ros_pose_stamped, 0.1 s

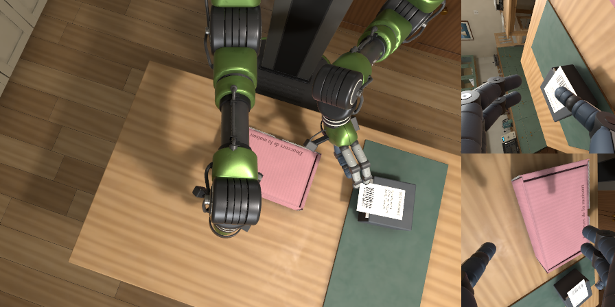R 639 -25 172, -40 10 -91, -89 19 41, 105, tips 0 -61 146, 12 61 147, -12 60 147. L 515 206 176, 66 62 -43, -38 -22 -90, 40, tips 0 29 146, 12 -28 146, -12 -28 147. Base. Camera 693 -31 933, -18 -6 -98, -31 95 0
right_pose: {position: {x: 0.6394, y: -0.0250, z: 0.1721}, orientation: {x: 0.615, y: -0.760, z: -0.170, w: 0.127}}
right_gripper: {position: 0.1048}
right_thumb: {thumb_x: 0.0000, thumb_y: -0.0615, thumb_z: 0.1459}
right_index: {index_x: 0.0115, index_y: 0.0607, index_z: 0.1468}
right_middle: {middle_x: -0.0115, middle_y: 0.0601, middle_z: 0.1469}
left_pose: {position: {x: 0.5149, y: 0.2065, z: 0.1760}, orientation: {x: -0.759, y: 0.373, z: -0.186, w: 0.500}}
left_gripper: {position: 0.0401}
left_thumb: {thumb_x: 0.0000, thumb_y: 0.0293, thumb_z: 0.1458}
left_index: {index_x: 0.0115, index_y: -0.0279, index_z: 0.1464}
left_middle: {middle_x: -0.0115, middle_y: -0.0279, middle_z: 0.1468}
base: {forward: 0.0000, left: 0.0000, turn_left: 0.000}

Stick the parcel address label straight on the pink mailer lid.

right_pose: {position: {x: 0.6394, y: -0.0248, z: 0.1720}, orientation: {x: 0.615, y: -0.760, z: -0.170, w: 0.127}}
right_gripper: {position: 0.1053}
right_thumb: {thumb_x: 0.0000, thumb_y: -0.0613, thumb_z: 0.1458}
right_index: {index_x: 0.0115, index_y: 0.0605, index_z: 0.1467}
right_middle: {middle_x: -0.0115, middle_y: 0.0601, middle_z: 0.1468}
left_pose: {position: {x: 0.5290, y: 0.2163, z: 0.1634}, orientation: {x: -0.820, y: 0.223, z: -0.149, w: 0.506}}
left_gripper: {position: 0.0402}
left_thumb: {thumb_x: 0.0000, thumb_y: 0.0294, thumb_z: 0.1458}
left_index: {index_x: 0.0115, index_y: -0.0280, index_z: 0.1463}
left_middle: {middle_x: -0.0115, middle_y: -0.0280, middle_z: 0.1467}
base: {forward: -0.0001, left: -0.0001, turn_left: 0.000}
